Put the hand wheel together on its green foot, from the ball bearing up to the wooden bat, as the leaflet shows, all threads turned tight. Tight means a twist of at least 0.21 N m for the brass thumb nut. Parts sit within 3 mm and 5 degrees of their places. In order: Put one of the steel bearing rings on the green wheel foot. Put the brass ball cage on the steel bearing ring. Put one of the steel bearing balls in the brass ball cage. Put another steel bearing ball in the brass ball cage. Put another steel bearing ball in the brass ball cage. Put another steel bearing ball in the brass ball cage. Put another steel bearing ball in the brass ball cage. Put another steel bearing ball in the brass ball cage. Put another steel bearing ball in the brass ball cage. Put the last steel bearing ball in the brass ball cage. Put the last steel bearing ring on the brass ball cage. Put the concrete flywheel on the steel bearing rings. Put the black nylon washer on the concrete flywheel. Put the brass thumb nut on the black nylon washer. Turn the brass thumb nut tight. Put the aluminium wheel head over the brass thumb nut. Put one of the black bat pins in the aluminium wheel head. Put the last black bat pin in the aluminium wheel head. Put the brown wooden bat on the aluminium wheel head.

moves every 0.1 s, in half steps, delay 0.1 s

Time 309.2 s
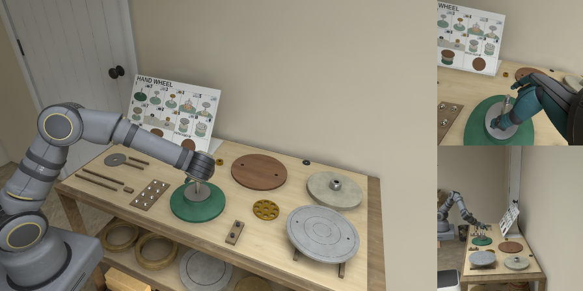C533 R485642418456583534564502577050t513498604i512584605m505537558e418577378

Rt500499500m500499503
hold
Rm500500501
hold
B497495497
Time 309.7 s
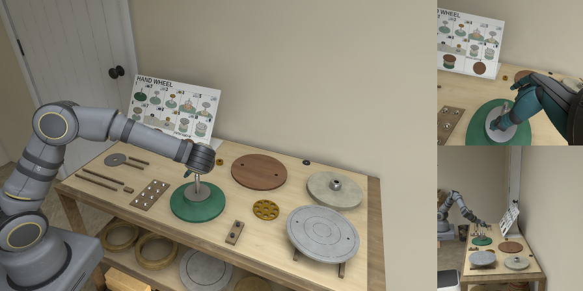C533 R485638418456583534564502577050t513497604i512583605m505536562e417576378

B490485491
B482472484
B474461478
B469453474
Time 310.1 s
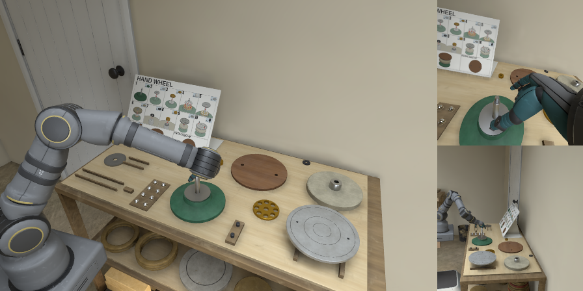C533 R491638411457583535565502576050t513497604i512583605m505536562e422576372

B467449471
B467449471
B469453473
B474460477
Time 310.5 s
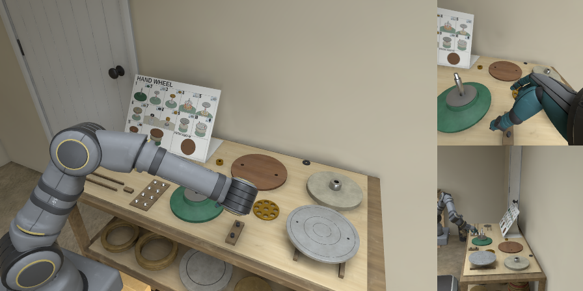C533 R513638383460583539571502570050t513497604i512583605m505536562e440576350

B481471483
B489484490
hold
hold
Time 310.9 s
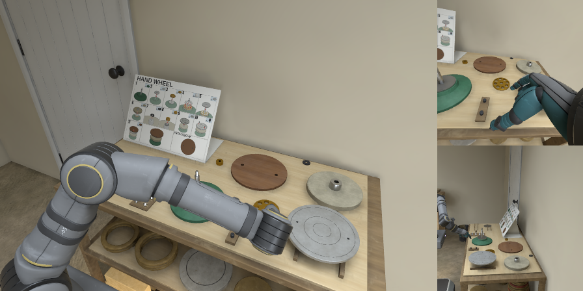C533 R525638364462583541575502566050t513497604i512583605m505536562e451576336

R499500502
hold
hold
hold
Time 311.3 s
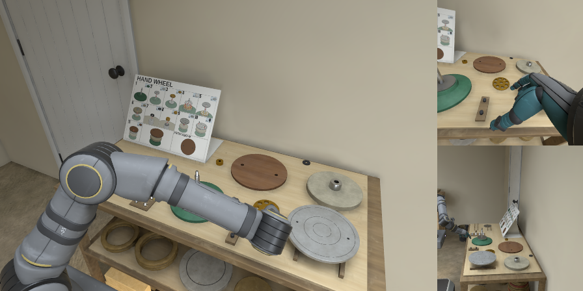C533 R525638365462583541575502566050t513497604i512583605m505536562e451576336

R508508519500504500500
R516516539500510500500
R526530567500516500500
R534538586502520499500
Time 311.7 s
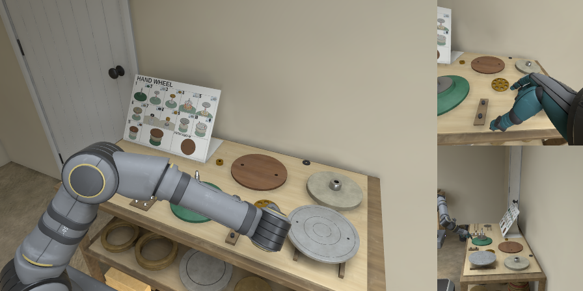C533 R526640368463583542577502564050t513497604i512583605m505536562e451577337

R541546601502524499500
R545548608502526499500
R544550612501526498500
R543548610501526498500
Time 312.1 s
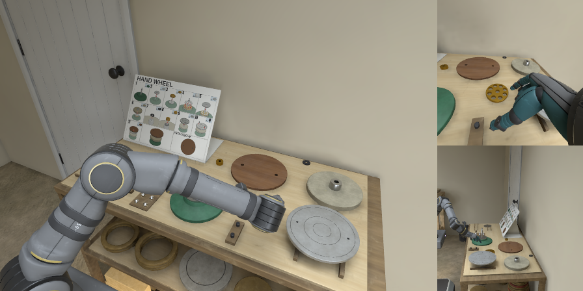C533 R534648386469582547585502553050t513497604i512582605m505536562e454581343

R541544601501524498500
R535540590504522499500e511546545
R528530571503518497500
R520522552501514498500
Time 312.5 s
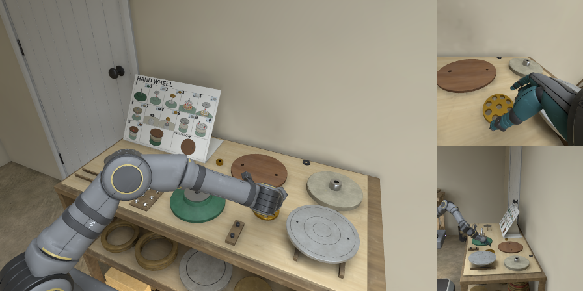C533 R541655403476582552591501541050t513497604i512582605m505536562e457589351

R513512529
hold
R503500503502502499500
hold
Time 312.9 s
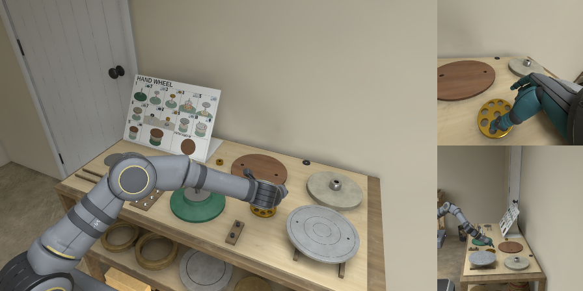C533 R543658408479582553593500536050t513497604i512582605m505536562e458593355

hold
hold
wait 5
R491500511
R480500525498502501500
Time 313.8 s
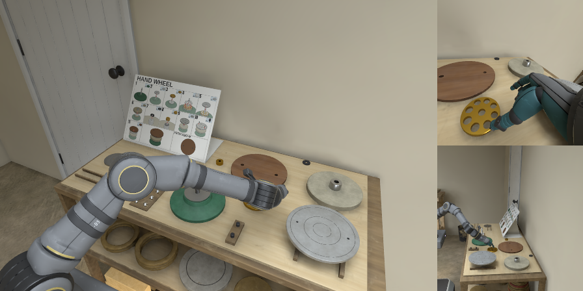C533 R543657408479582554593500536050t513497604i512582605m505536562e458593354

R468498539
R463498544
R466500541500502500500
R474500533
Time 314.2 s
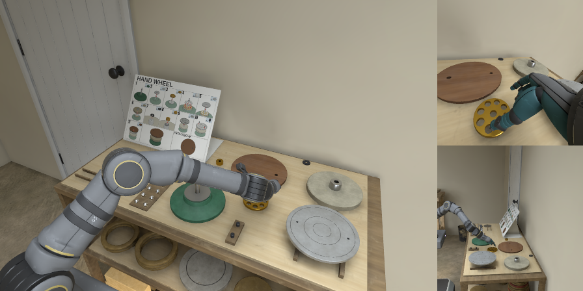C533 R538657415480582553594500535050t513497604i512582605m505536562e455592356

R485500519
hold
R499498502
hold
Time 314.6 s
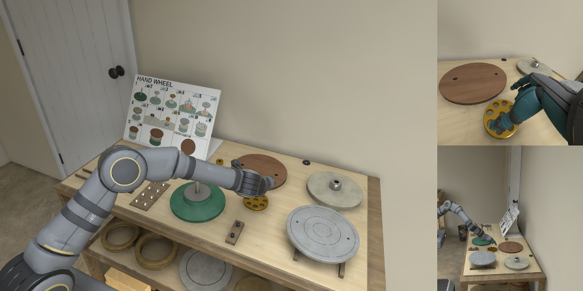C533 R535657418480582554594500534050t513497604i512582605m505536562e453591358

hold
R500500500
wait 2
R500518500
R500538500
R500558500
R501562502
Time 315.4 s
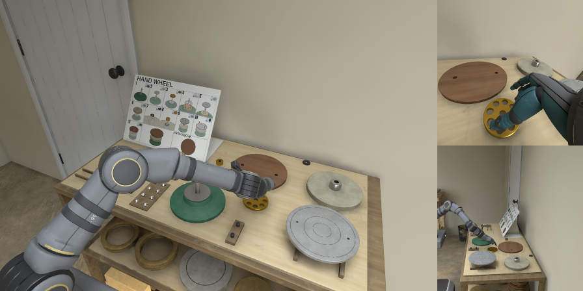C533 R535660418480582554594500534050t513497604i512582605m505536562e453592358

R501554502
R502540499
R500522500
hold
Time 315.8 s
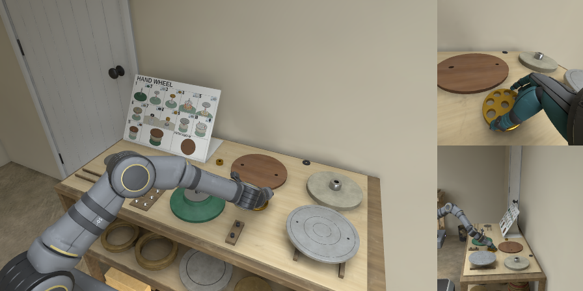C533 R535670418480582554594500535050t513497604i512582605m505536562e456596359

hold
R500506500
Ri500499500
Rt499502499i500497498
Rt499506495i500491491
Rt498511489i499489488
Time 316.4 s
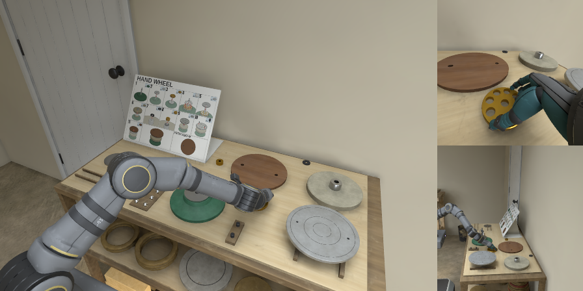C533 R536670418480582554594500535050t514496604i513582605m505536562e456596359

Rt499512495i499492499
Rt499512503i501487508m500500498
Rt499512507i502477509m500500497
Rt500512505i502475504
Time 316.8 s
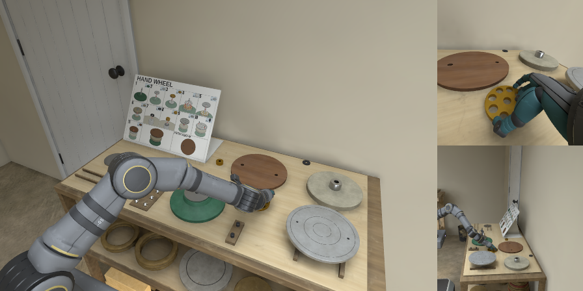C533 R536671418480582554594500534047t514501600i512585600m505536562e456596359

Rt499514500i501477498m500500497
Rt500517498i501481498
Rm500500497
hold
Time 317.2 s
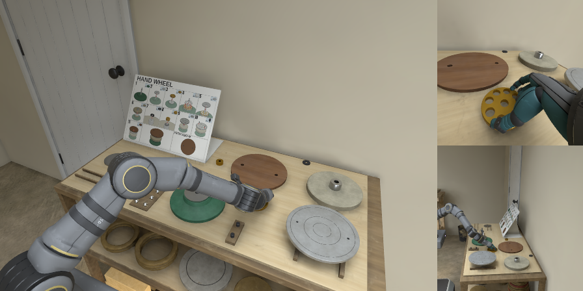C533 R536671418480582554594500534047t514498603i513580603m505536558e456596359

hold
R501488502t498515498m500500498
R499472502
R485448500500496500500e476472497
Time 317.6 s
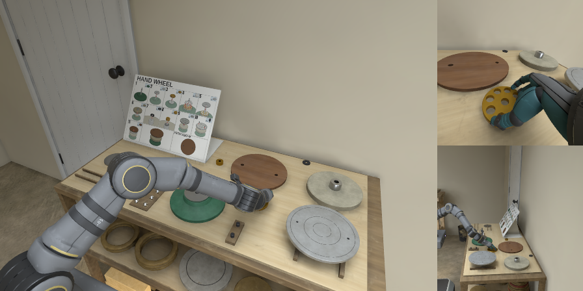C533 R535671418480582554594501535046t515501604i513583602m505536556e456596359

R466430498500488500500t499513498m500501498e466458491
R440414495500480500500
R423408494500474500500
R412404493500472500500
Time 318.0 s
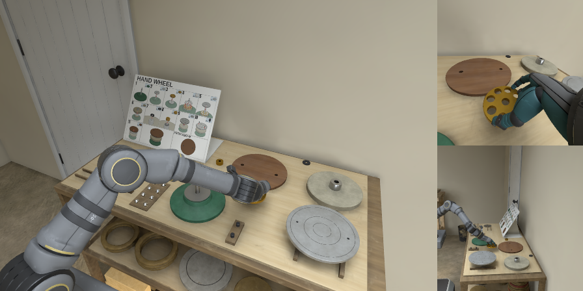C533 R530660418477582552592500540046t513502604i513584602m505537553e451590357

R410404493500470500500
R408404494500470500500
R406406493500468500500
R400416493501468502500
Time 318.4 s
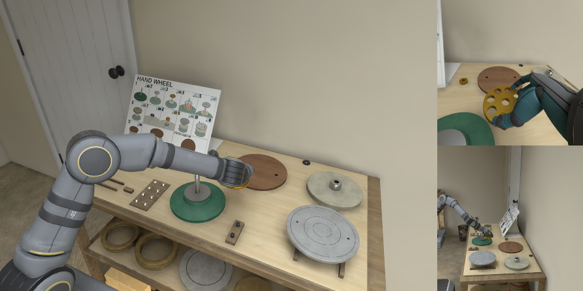C533 R515644417469582548584500555046t513502604i513584602m505538553e442578350

R393432492501466502500
R395460492501468502500t501512498
R402486494500470500500
R421506494498476501500
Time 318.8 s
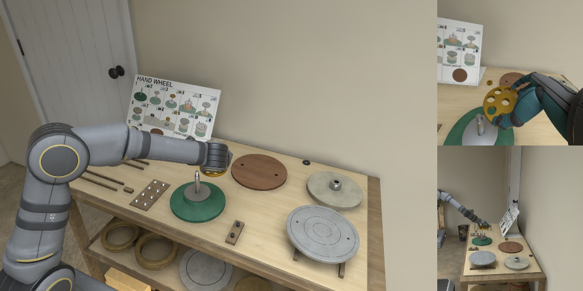C533 R496632416460582541572499570046t513502604i513584602m505538553e433570341

R443512496498484501500
R468510497
R487504500501496502500
hold
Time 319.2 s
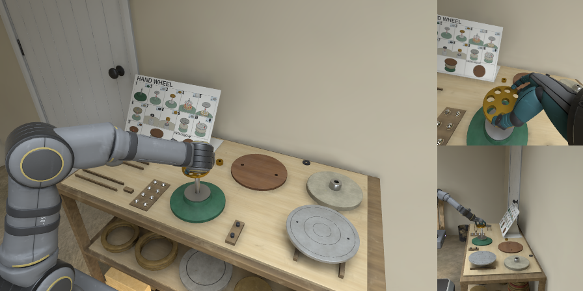C533 R485633415456582536564500577046t514502604i513584602m505538553e430568336

R502498499500498500500
hold
hold
hold
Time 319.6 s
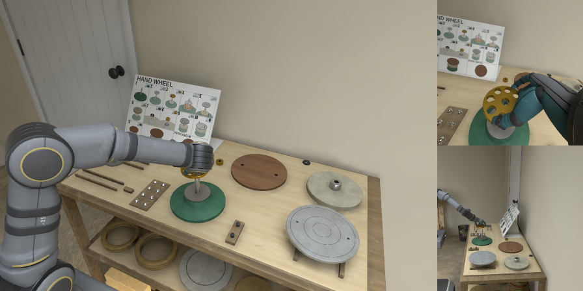C533 R484634415456582536563500578046t514502604i513584602m505538553e430568336

hold
R500498500
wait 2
R502500501
R504502505498500501500
R507504508498498501500
R505506511496498501500
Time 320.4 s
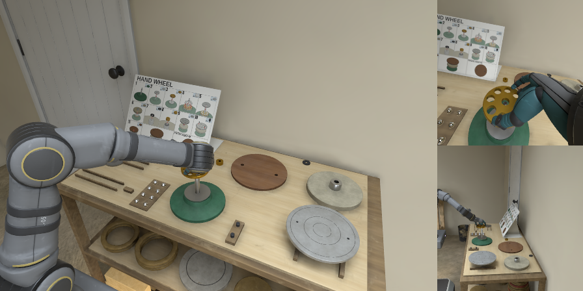C533 R485634415456582535563501578046t514502604i513584602m505538553e430568337

R507506510
R505506509498498499500
R504508505
R501510502
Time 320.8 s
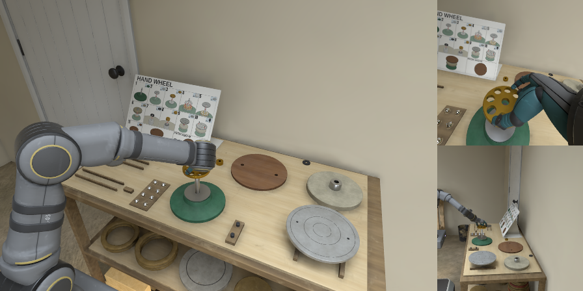C533 R485635417455583533562502579046t514502604i513584602m505538553e431569339

R500512500
R500512500
R502512499
R502512499
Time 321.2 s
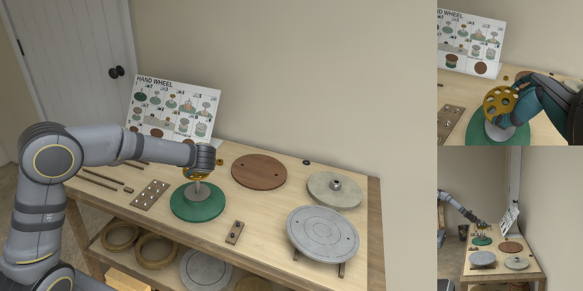C533 R485638417455583533562502579046t514502604i513584602m505538553e432569340

R502512499
R500512500
R500510500
R500510500
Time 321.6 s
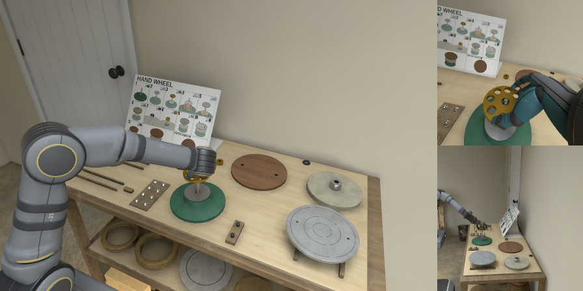C533 R485640417455583533562502579046t514502604i513584602m505538553e432570341

R502510499
R502512499
R500512500
R500512500
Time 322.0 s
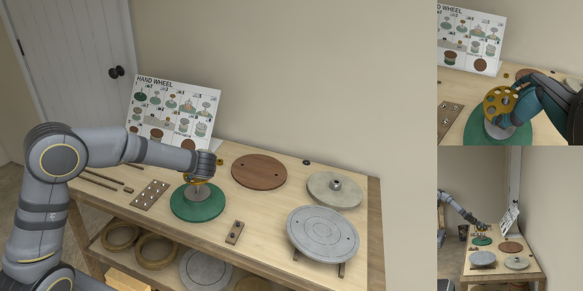C533 R486643417455583533562502579046t514502604i513584602m505538553e433570342

R500510500
R500508500
hold
Rt502512498i501477500
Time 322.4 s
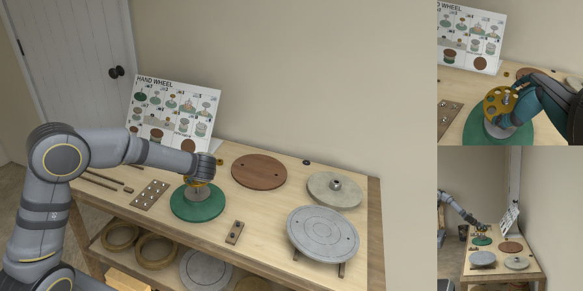C533 R486645417455583533562502579046t514502604i513584602m505538553e433571343

hold
hold
R500514500
R500528500
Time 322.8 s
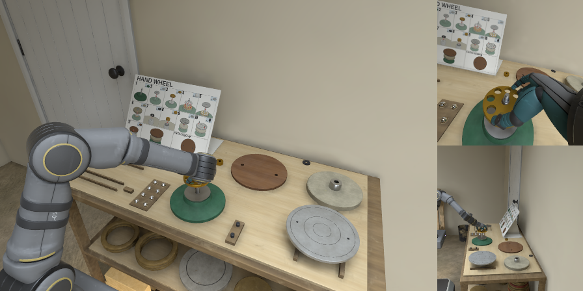C533 R486645417455583533562502579046t515502604i512583602m505538553e433571343

R500544500e507514523
R500550500t499512498
R500550500
R500546500
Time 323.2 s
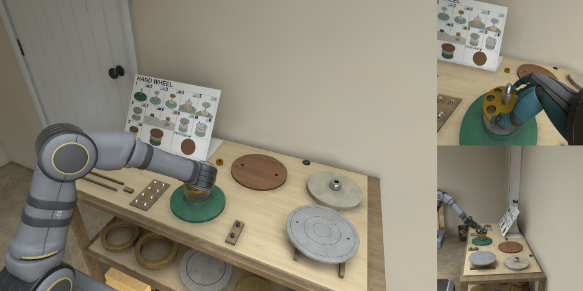C533 R486652417455583533562502579046t515502604i512583602m505538553e435573346

R499536498
R499526498
R500514500
hold
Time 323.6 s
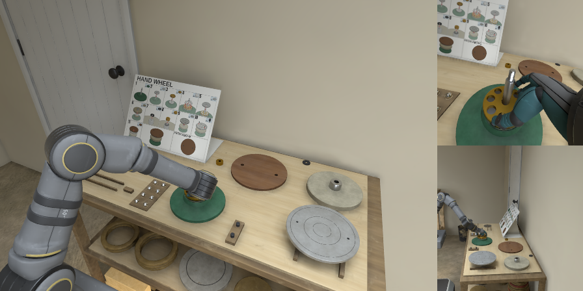C533 R486659417455583533562502579046t514502604i512584602m505538553e437575349

hold
R500500500t498509499i501483501
Rt500503500i501494501
Rt500499501i500501501
Rt500498501i500502502
Rt500498501i500503502
R500502500t500497501i500503501
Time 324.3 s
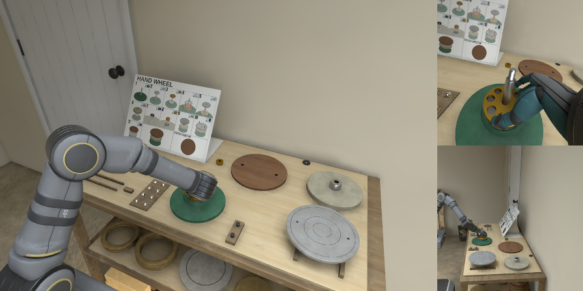C533 R485659417455583533562502579047t514501605i512584603m505538553e437575349

Rt500493500i500506499m500500501
Rt499491499i500505499m500499505
Rt498490497i500502499m500499506
Rt498496498m500499506
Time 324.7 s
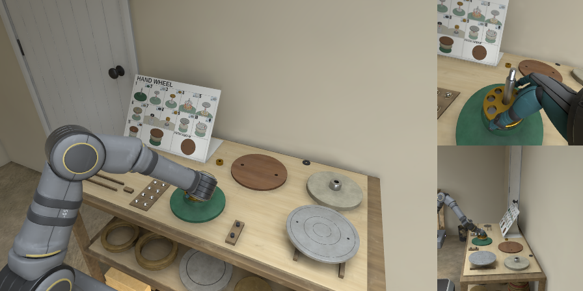C533 R485659417455583533562502579057t514494605i513591603m505537555e437575349

Rt499499500i500498501m500500504
Ri500497501m500500503
R500496500
R500478500i500496501
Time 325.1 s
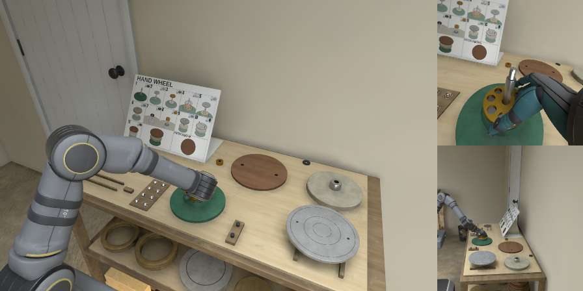C533 R485659417455583533562502579060t513490603i513590603m505536561e437575349

R499454498498502499500
R500422494492506494500
R495400489486510488500i500501500
R479390492480514481500
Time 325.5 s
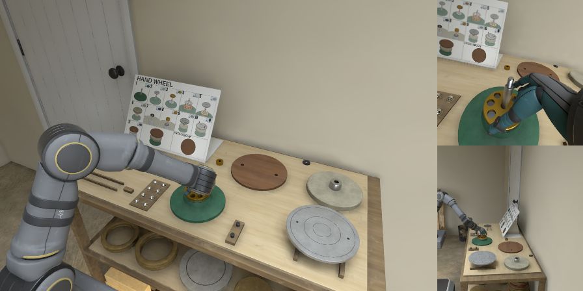C533 R485653417457584532563502578058t513491604i513586604m505536562e434573346

R461398501476516476500
R434438522474518475500
R413484543474518476500
R407534557476516476500
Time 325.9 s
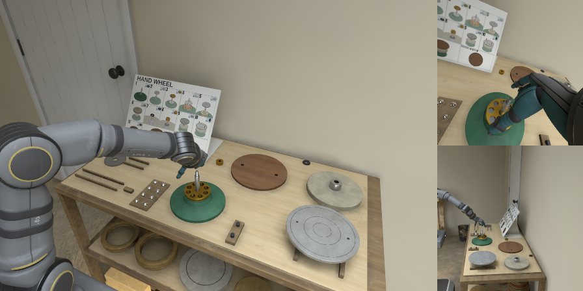C533 R480636416470593524570504571059t513491604i513588604m505536562e424566333

R412568562479514477500
R424588560479514477500e437526582
R429594557479516477500e420540595
R436586552481514479500e413550593
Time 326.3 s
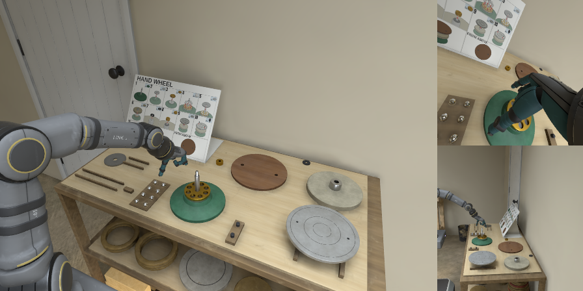C533 R465645426485598512577504564059t513491604i513588604m505536562e417568339

R444576544484512482500
R458560535488510487500
R468546524491508490500
R484526515
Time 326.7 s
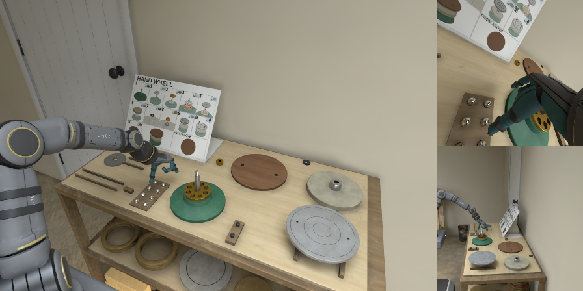C533 R455660434497600502582501558059t513491604i513588604m505536562e403577354

hold
R500502500
R502500499500500500500
hold
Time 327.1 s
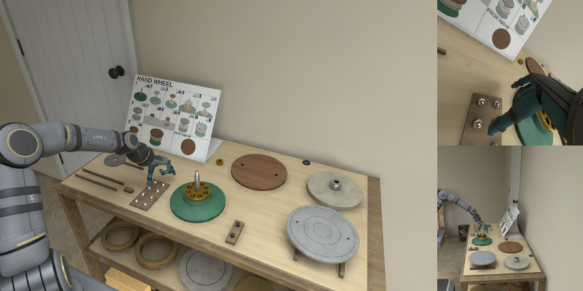C533 R452663436499600500583500556059t513491604i513588604m505536562e400580357

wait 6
R502502499t500506501i500493501
R502506499t500509498i500487494
R502510499t500512493i500485489
R502512499t500512488i500489487
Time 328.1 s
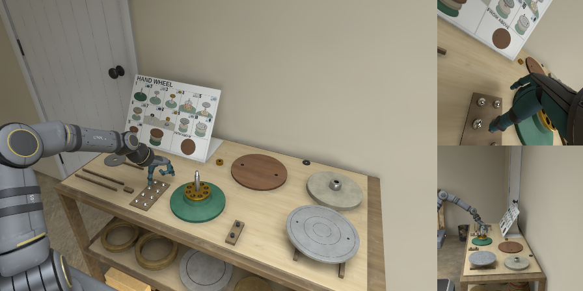C533 R452663436500600500583500556049t513496604i513579604m505536562e400580358

R502512499t500510488i500491492
R502512501t501511493i501490497
R502512501t501510496i501494499
R502514501t501509499i501495500
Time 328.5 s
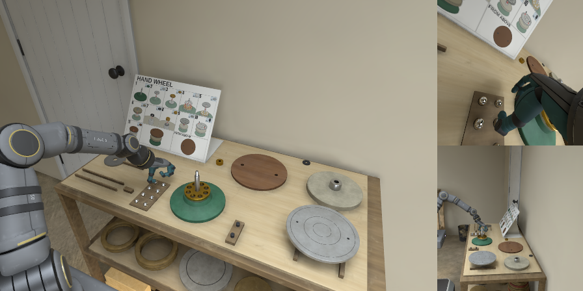C533 R453666436500600500583500556027t513511592i513565592m505536562e400581359

R502514499t500503499i500497500
R502514499
R502514499
R502514499t500502500
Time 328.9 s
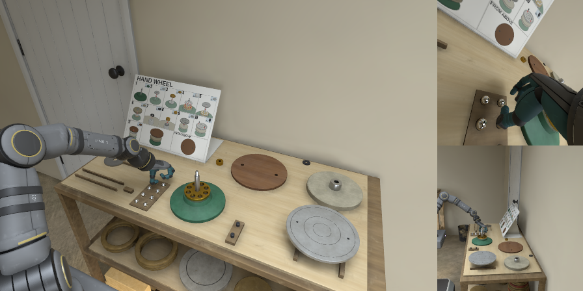C533 R453668436500600500583500556017t514518590i514559592m505536562e400582360

R502514499t499500500i501498499
R502514499t500503499i501495498m500500499
R502512499t501500500i500499500m500500501
R500510500t500501500i499502501
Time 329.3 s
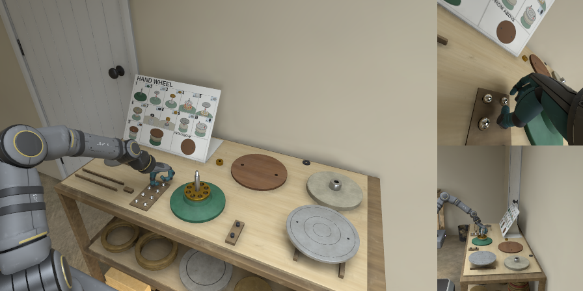C533 R453671436500600500583500556015t513519590i515557591m505536562e400583361

R500508500t500500501
R500508500
R502506499
R502506499
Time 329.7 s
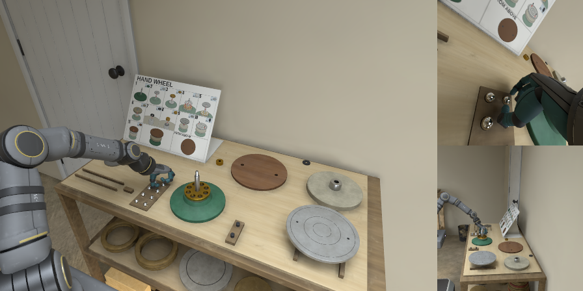C533 R453672436500600500583500556015t514520591i514559592m505536563e399584362

R502506499
R502506499
hold
hold
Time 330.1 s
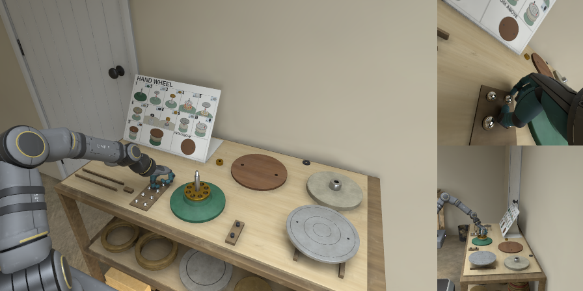C533 R453674436500600500583500556015t514520591i514559592m505536563e399585362

hold
Rt500503500i500497500
Rt501505500i501495500
Ri501495500
Ri501495500
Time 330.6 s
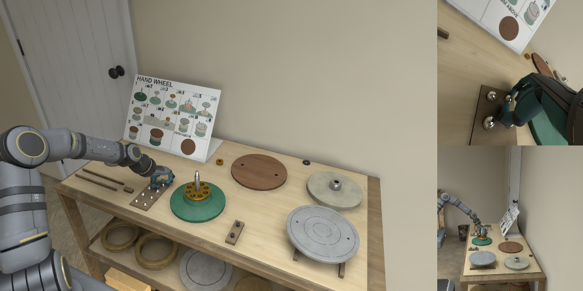C533 R453674436500600500583500556010t514523591i515556592m505536563e399585362

R500500500t500502500i500495500
Ri500495500
Rt500502500i500497500
Rt500503500i500500499
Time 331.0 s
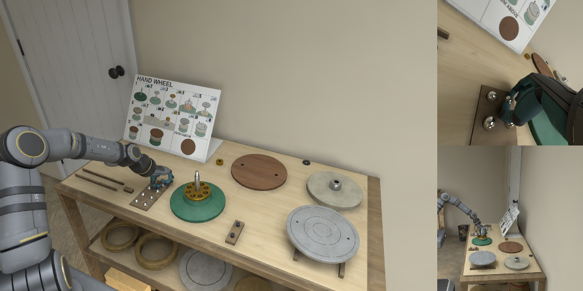C533 R453674436500600500583500556005t515525591i515551592m505536563e399585362

Rt500500499i501498499m500500499
Rt500502498i501495498m500500498
Rt500504497i501493497m500500497
Ri501493497m500500497
